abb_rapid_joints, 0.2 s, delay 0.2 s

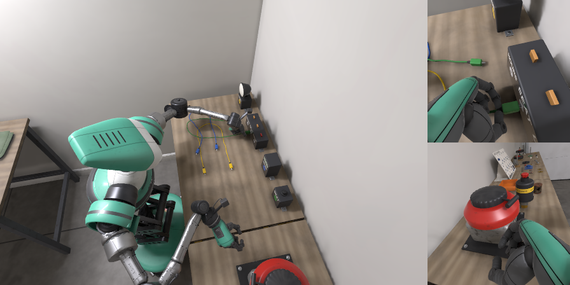R joints 98 54 -78 127 -145 106 -29, 569 -200 173, 69 19 -70, 26 -97 0, 7, tips 18 31 106, 18 63 108, 6 44 74, -10 40 66, -22 39 60. L joints 58 63 -39 98 -133 98 -33, 579 431 26, 52 -16 -84, 38 -83 40, 0, tips 17 -37 106, 21 -53 108, 7 -45 62, -10 -43 56, -22 -42 51. Torso joints 157. Base. Camera 486 -468 1185, -6 58 -81, 100 9 0
T_ROB_R: MoveAbsJ [98.2,53.5,-77.6,126.5,-144.6,106.5,-29.4], vmax, fine, tool0;
T_ROB_R: g_MoveTo 7.3;
T_ROB_R: Set_thumb [17.8,31.0,106.2];
T_ROB_R: Set_index [18.2,62.9,107.7];
T_ROB_R: Set_middle [6.1,43.6,74.1];
T_ROB_R: Set_ring [-10.1,40.2,66.2];
T_ROB_R: Set_little [-21.6,39.2,59.9];
T_ROB_L: MoveAbsJ [58.3,63.3,-39.2,97.6,-132.6,98.3,-33.1], vmax, fine, tool0;
T_ROB_L: g_MoveTo 0.0;
T_ROB_L: Set_thumb [17.3,-37.0,105.7];
T_ROB_L: Set_index [21.2,-53.2,107.7];
T_ROB_L: Set_middle [6.5,-45.4,62.4];
T_ROB_L: Set_ring [-10.1,-42.9,55.8];
T_ROB_L: Set_little [-21.8,-41.6,51.0];
Set_torso [156.7];
Set_base [0.0,0.0,0.0];

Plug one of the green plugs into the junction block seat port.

T_ROB_R: MoveAbsJ [98.1,53.4,-77.6,126.3,-144.6,106.4,-29.5], vmax, fine, tool0;
T_ROB_R: g_MoveTo 7.4;
T_ROB_R: Set_thumb [17.7,30.7,106.5];
T_ROB_R: Set_index [18.2,63.0,107.7];
T_ROB_R: Set_middle [6.0,43.7,73.8];
T_ROB_R: Set_ring [-10.2,40.2,66.4];
T_ROB_R: Set_little [-21.2,38.4,59.4];
T_ROB_L: MoveAbsJ [58.8,62.8,-39.3,96.8,-133.0,98.1,-33.5], vmax, fine, tool0;
T_ROB_L: Set_thumb [19.4,-50.3,98.7];
T_ROB_L: Set_index [21.6,-40.1,99.7];
T_ROB_L: Set_ring [-10.3,-43.2,55.6];
T_ROB_L: Set_little [-21.1,-40.8,51.7];
Set_base [0.2,0.1,0.0];
